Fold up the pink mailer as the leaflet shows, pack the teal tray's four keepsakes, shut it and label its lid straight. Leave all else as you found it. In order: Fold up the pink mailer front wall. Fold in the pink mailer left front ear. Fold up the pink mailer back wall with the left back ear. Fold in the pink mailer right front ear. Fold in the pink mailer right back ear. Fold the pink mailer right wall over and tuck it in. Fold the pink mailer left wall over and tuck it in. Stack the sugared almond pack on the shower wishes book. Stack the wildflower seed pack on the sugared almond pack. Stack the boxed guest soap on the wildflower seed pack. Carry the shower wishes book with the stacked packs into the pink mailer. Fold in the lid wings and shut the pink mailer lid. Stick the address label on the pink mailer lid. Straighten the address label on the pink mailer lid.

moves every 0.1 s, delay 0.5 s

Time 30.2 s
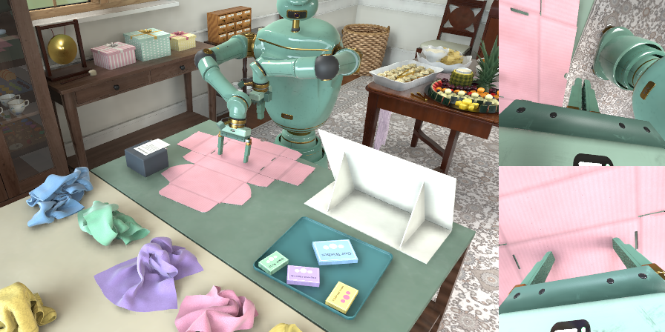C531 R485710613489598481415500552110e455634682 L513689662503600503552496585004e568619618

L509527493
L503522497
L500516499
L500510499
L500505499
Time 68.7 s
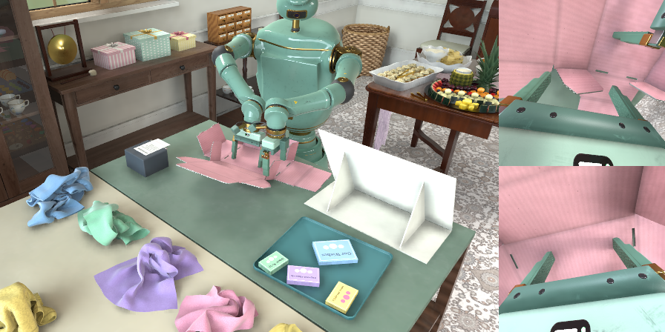C531 R498710604489598482415500553110e473628672 L523695572502600503554497584110e582639610

R500514501 L502502513500493500500
L503500512
L503497509501498500500
L506493509502499499500
L508491511503500499500
L510491514503501498500
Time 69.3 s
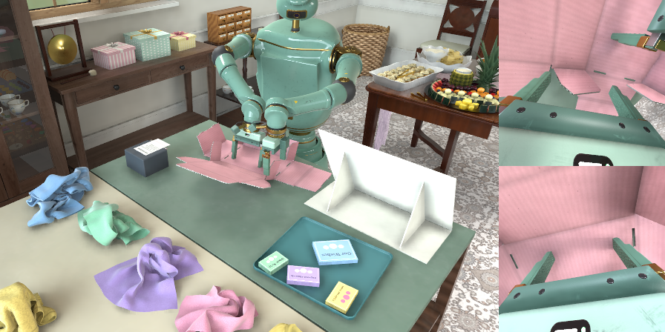C531 R498710604489598482415500553110e473628672 L524695573502600503552497585110e584639610

L511491517504500497500e511486498
L513492519507500496500e510486499
L514494520508500496500
L514497521508500496500
L514501520507500496500
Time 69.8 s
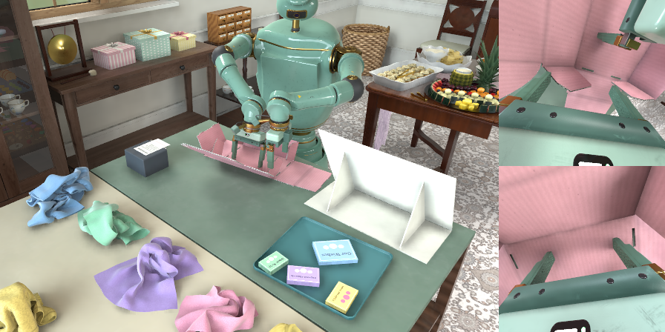C531 R498710604489598482415500553110e473628672 L527691580502600505548495588110e590636609

L512504517506500497500
L510507514
L507510510498500501500
L504511506493500504500
L502510503492500505500
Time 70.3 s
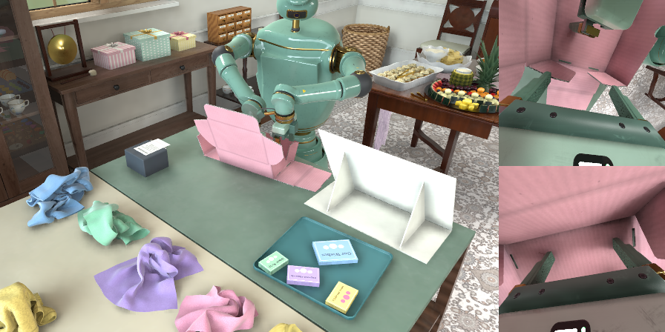C531 R498710604489598482415500553110e473628672 L534687591508598515547483586110e597632608

L500508500493500504500
L498507497495500502500
L497506494498500501489
L496507492
L496509491500500500481
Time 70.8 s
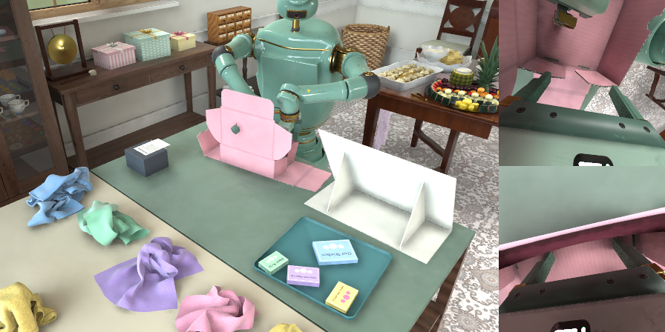C531 R498710604489598482415500553110e473628672 L538690598506599511548488587110e604633607

L496510491
L496510491499500500487
L496513490499500500500
L496512491498500501489
hold
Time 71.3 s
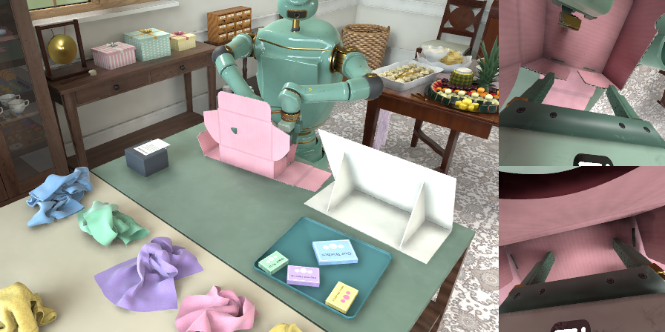C531 R498710604489598481415500553110e473628672 L537691596502600504548496588086e607634607

L498511496
hold
L499511497
hold
hold
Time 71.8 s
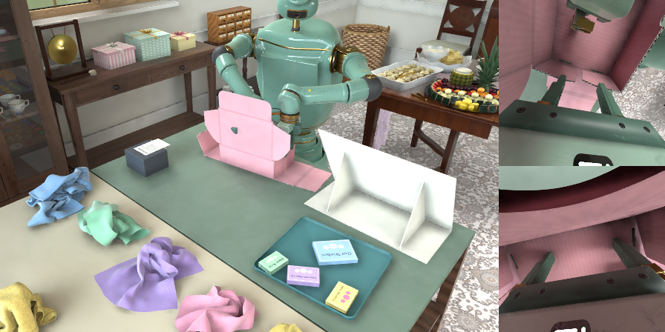C531 R498710604488598481415500553110e474628672 L535692592499600499548501588059e606635607

R500496505503500499500 L499512497
R500476509504500498500 L499513497
R498453512504500497500
R497446518506500496460e485461515
R486453523505500493460e473465522
R472467527502499490460e457474532
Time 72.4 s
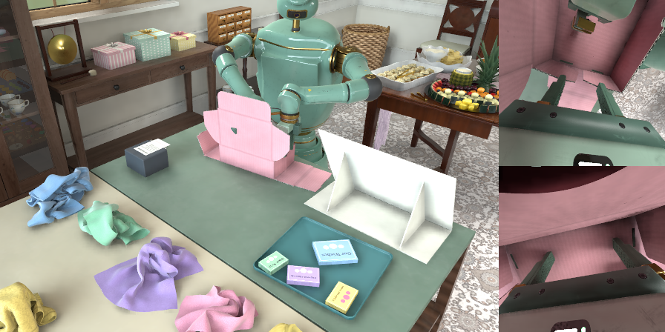C531 R499710605489598482415500553110e473628672 L535692592499600498548502588058e606635607

R457484532499499487460
R447495536498499485460
R441500538497499483477
R441502537496499483500
R444507535495499483500
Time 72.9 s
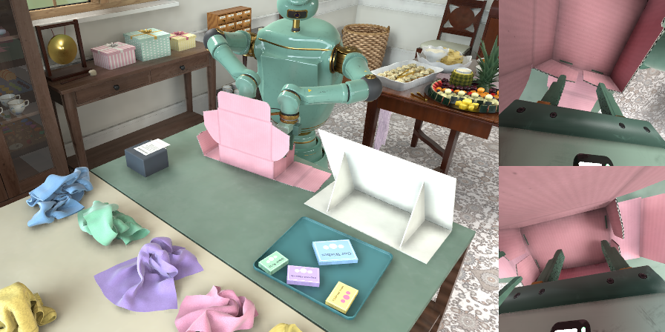C531 R495687614497599488415504553056e465613679 L535692592499600499548502588058e606635607

R450515532494499484500
R457527525493499484500
R468535517493500486500
R485536507494500489500e494525517
R501531497496500493500
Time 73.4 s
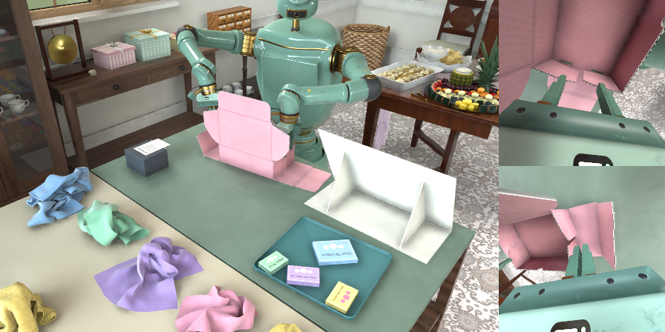C531 R469683632522596482418528551004e433616708 L535692592499600499548501588058e606635608

R506521494
R505510495
R503504497500500500500
hold
R500503499
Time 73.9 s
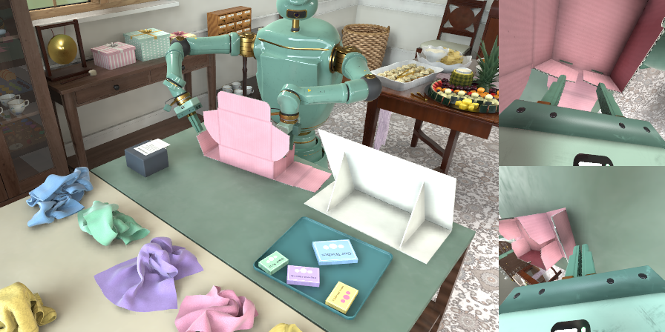C531 R451697643547583470429556544004e422634729 L535692592499600499548501588058e606635607

hold
hold
hold
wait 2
R499504498
R499504497
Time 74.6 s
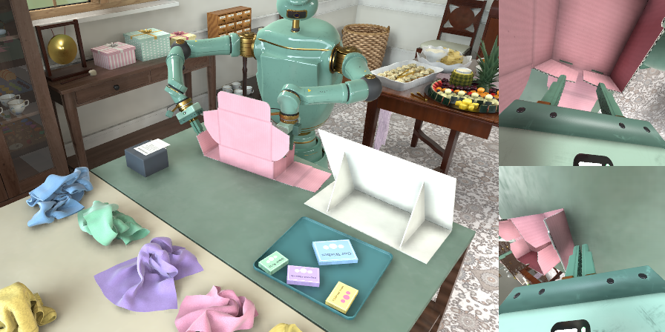C531 R453701642548582470430557543004e423637728 L535692592499600499548501588058e606635607

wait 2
R506502493498501496500
R513502486496501493500
R517503485496500493500
R517504487497500494500
R516502489498500496500
R515497489499500498516
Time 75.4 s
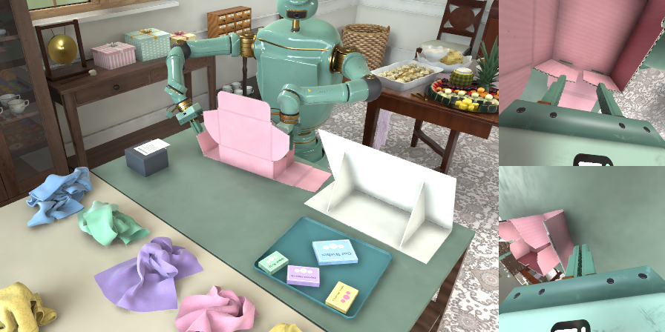C531 R453702642548582470430557543004e423637728 L535692592499600499548501588058e606635607

R515493489
R513490490500500500531
R512490491
R512492491500500500513e502489492
R512496491
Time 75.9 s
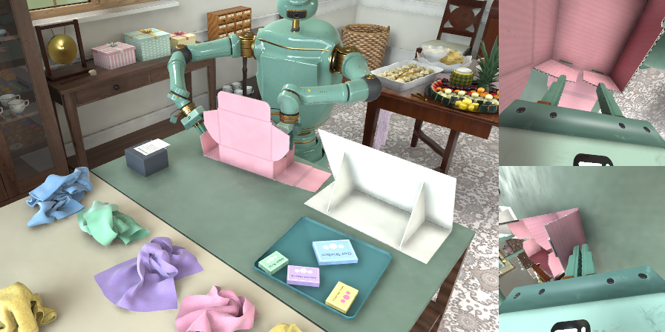C531 R461702636557574464437567540004e424641724 L535692592499600499548501588058e606635607

R512499491
R507501494
hold
hold
R495502502504500506500
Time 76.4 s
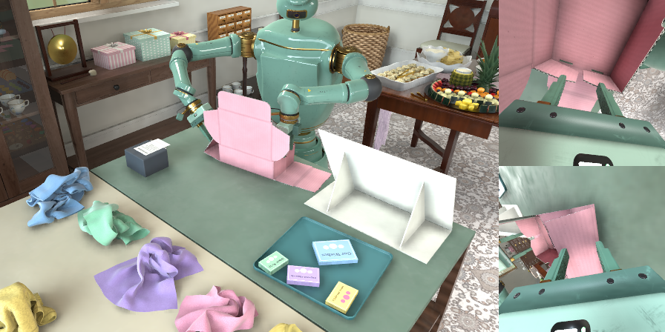C531 R468696631557574464437567540052e425638720 L535692592499600499548501588058e606635607

R490502505509500513500
R488504506511500518500
R486507507512500520478
R485511507512500519500
R485512507512500517467
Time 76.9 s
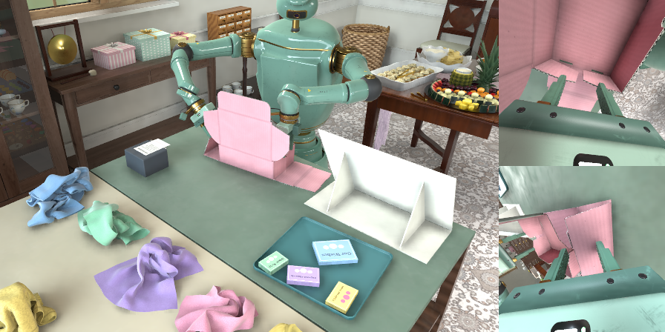C531 R471695629557574464437567540053e426637717 L535692592499600499548502588058e606635607

R488510506508500512500
R492507504504500506486
hold
R498503500
hold
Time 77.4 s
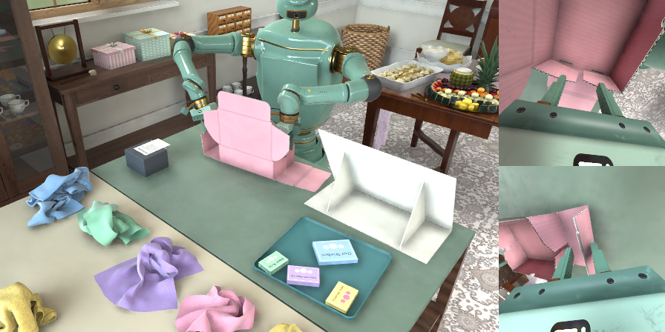C531 R465697633531593480422537550031e430626711 L535692592499600499548501588058e606635607

hold
R500497499501500502500e503490498
R502490497502500503500e506485495
R505484495503500504500e509482492
R508480493503500505500
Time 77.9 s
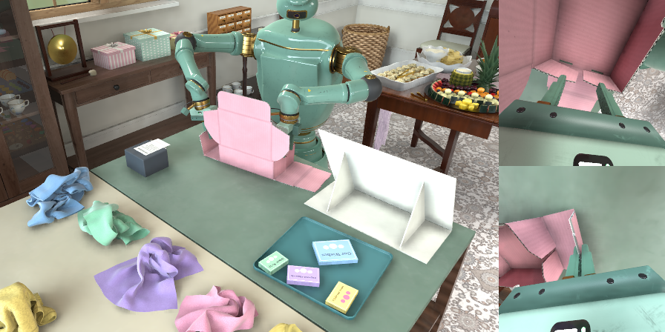C531 R461699635521597487418525552002e431624708 L535692592499600499548501588058e606635607

R513479491505499508500 L500513500
R518478487506499510500
R523479484506500511500
R526483482507500512500
R528488481508499514500e542493466
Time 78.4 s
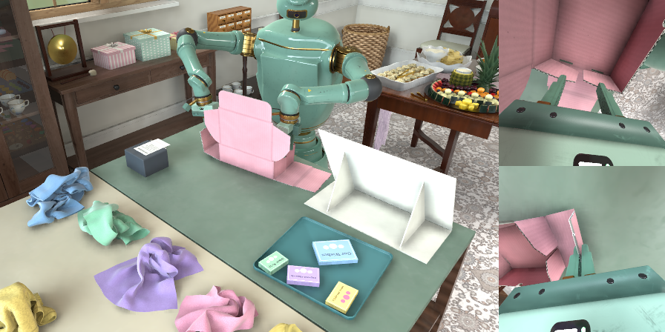C531 R463694634516598490417519553002e434619706 L535692592499600499548502588058e606635607

R528491480508499514500e543502467
R526496482507499512500e541506471
R522499485505499510500e534509478
R514503490502499506500e518509488
R507502494499499502540e504504497
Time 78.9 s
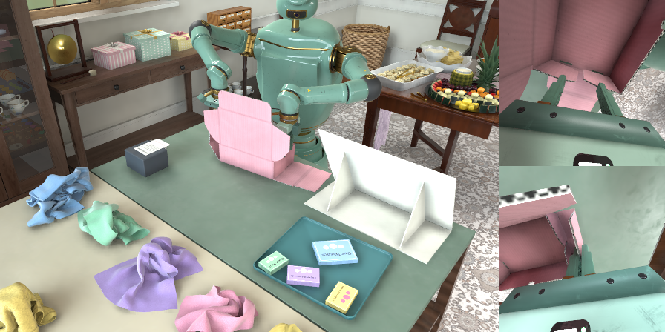C531 R472682628494600505416492554002e449608692 L535692592499600499548501588058e606635607

R502503497498499500540
R500502498498499500533
R500502498
hold
hold
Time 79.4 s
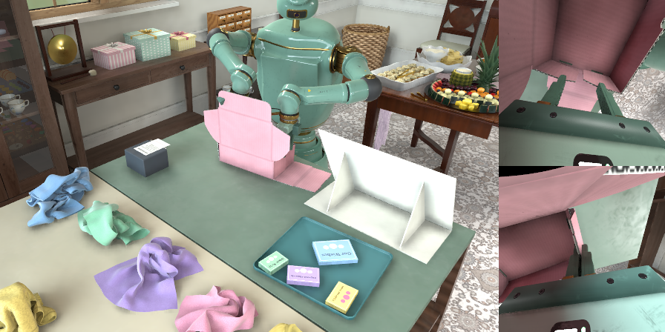C531 R483680622477596517419471552003e468612678 L535692592499600499548501588058e606635608

R498500500500500498505
R489490505496500492500
R479480512490500484500
R468481519485500475500
R461489523481500469500
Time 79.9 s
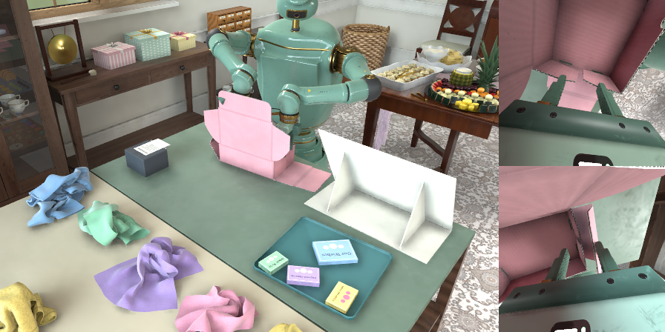C531 R483680621477596514419472551050e468612678 L535692592499600499548501588058e606635607

R458504525481500468500
R457518526482500469500
R462531523483500472500
R469540518485500476500
R481548510489500481500
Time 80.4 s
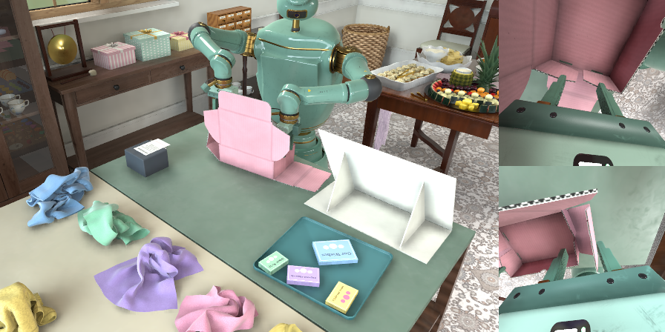C531 R473672628504600497415505553055e448610692 L535692592499600499548501588058e606635607

R493551502491500486500e498534515
R506541495494501491500
R513526491
R510513492499500499500
hold
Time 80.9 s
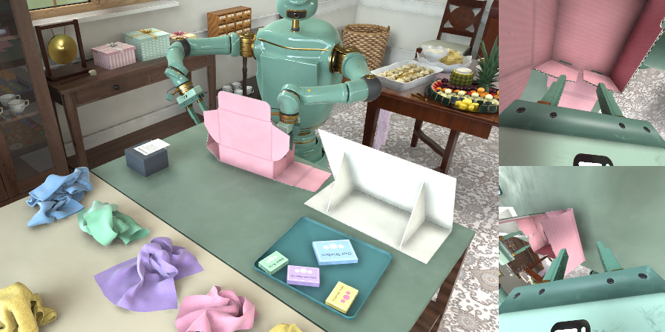C531 R454685640551580468433560542055e423634728 L535692592499600499548501588058e606635607

R500502499
hold
hold
hold
R514502490501500500500
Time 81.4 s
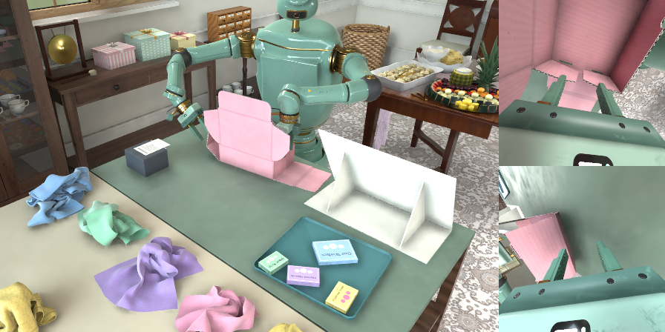C531 R457699638560571462440571538055e423646729 L535692592499600499548501588058e606635607

R528501481
R534496478501499500500
R532491479501499501500
R533489479504500506500e509480470
R532491479508500511506e514470462
R531494479512500518500
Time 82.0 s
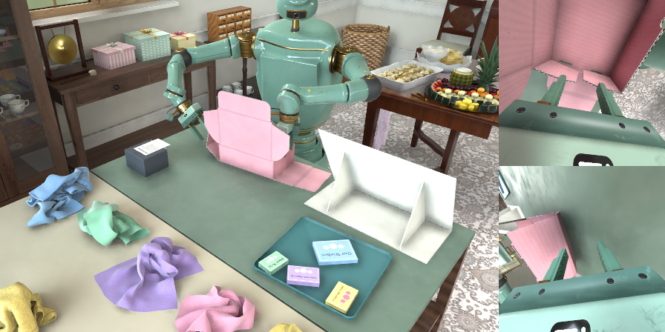C531 R459699637560571462440571538055e423647728 L535692592499600499548501588058e606635607

R527499481514500522500
R520502486510500518500
R513506490507500513496
R506513495510500516500
R501518498514500522491
